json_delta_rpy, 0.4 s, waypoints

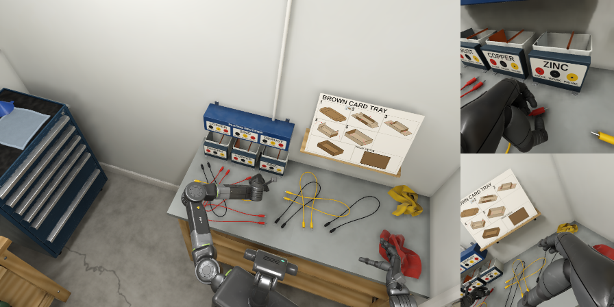R 426 -263 374, 31 85 -42, 94 -34 0, 96, tips 15 -12 123, 21 106 124, 4 106 125, -13 107 122, -28 104 102. L 633 292 42, 41 -29 -87, -58 -82 0, 10, tips 17 -29 107, 18 -65 108, 6 -43 74, -10 -40 66, -21 -39 60. Base. Camera -239 -90 1602, 48 34 -81, 56 -83 -1

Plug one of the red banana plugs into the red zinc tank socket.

{"right": {"position": {"x": 0.1, "y": 0.0, "z": -0.1}, "thumb": {"thumb_x": 0.0, "thumb_y": 0.1, "thumb_z": 0.0}}, "left": {"position": {"x": 12.7, "y": 16.7, "z": -46.4}, "thumb": {"thumb_x": -0.1, "thumb_y": 0.4, "thumb_z": -0.1}, "index": {"index_x": 0.1, "index_y": 0.1, "index_z": -0.1}, "middle": {"middle_x": 0.0, "middle_y": 0.1, "middle_z": 0.0}, "ring": {"ring_x": -0.1, "ring_y": -0.1, "ring_z": -0.7}, "little": {"little_x": 0.3, "little_y": -0.1, "little_z": 0.7}}}
